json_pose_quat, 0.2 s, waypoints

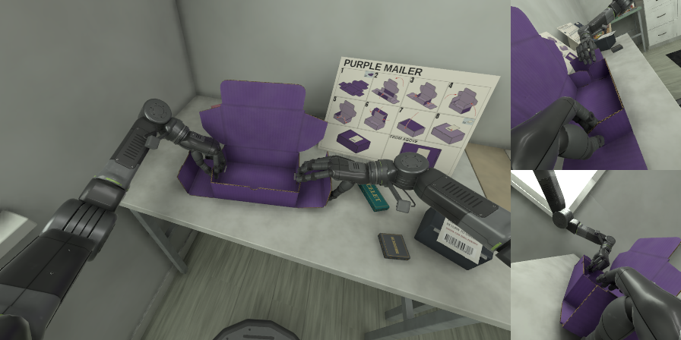R 488 -142 54, 7 60 -80, 11 79 60, 96, tips 15 -12 123, 21 106 124, 4 106 126, -12 106 121, -28 103 103. L 535 154 44, -20 -16 -97, -12 98 -14, 0, tips 15 -42 124, 24 -54 126, 5 -54 125, -10 -42 55, -22 -42 50. Base. Head 3 44. Camera 107 3 543, 67 4 -74, 5 -100 0
{"right": {"position": [0.488, -0.142, 0.054], "rotation": [0.019, 0.062, 0.946, 0.318], "gripper": 0.096, "thumb": [0.015, -0.012, 0.123], "index": [0.021, 0.106, 0.124], "middle": [0.004, 0.106, 0.126], "ring": [-0.012, 0.106, 0.121], "little": [-0.028, 0.103, 0.103]}, "left": {"position": [0.535, 0.154, 0.044], "rotation": [0.104, 0.050, -0.990, 0.078], "gripper": 0.000, "thumb": [0.015, -0.042, 0.124], "index": [0.024, -0.054, 0.126], "middle": [0.005, -0.054, 0.125], "ring": [-0.010, -0.042, 0.055], "little": [-0.022, -0.042, 0.050]}, "base": [0.000, 0.000, 0.000], "head": [0.052, 0.768]}

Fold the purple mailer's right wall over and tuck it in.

{"right": {"position": [0.489, -0.128, 0.051], "rotation": [0.020, 0.062, 0.946, 0.316], "index": [0.021, 0.105, 0.124], "middle": [0.004, 0.107, 0.125], "ring": [-0.012, 0.107, 0.121], "little": [-0.028, 0.104, 0.103]}, "left": {"position": [0.535, 0.154, 0.036], "rotation": [0.109, 0.052, -0.990, 0.074], "thumb": [0.019, -0.075, 0.105], "index": [0.019, -0.033, 0.117], "middle": [0.005, -0.038, 0.115], "ring": [-0.010, -0.043, 0.056], "little": [-0.021, -0.042, 0.051]}}
